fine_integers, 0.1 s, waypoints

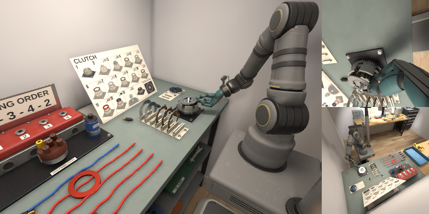R 370 -160 78, 87 50 -2, -9 11 -99, 0, tips 14 34 104, 15 44 105, 5 37 53. Base. Camera 121 536 452, 48 -72 -51, -82 -57 3
36975,-15989,7752,-13529,9194,-7018,0,1353,3394,10442,1473,4404,10548,547,3736,5275,0,0,0

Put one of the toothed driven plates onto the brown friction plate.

36975,-15989,7152,-13330,8978,-7030,0,1509,4348,10115,1567,3505,10179,546,3686,5339,23,-37,0
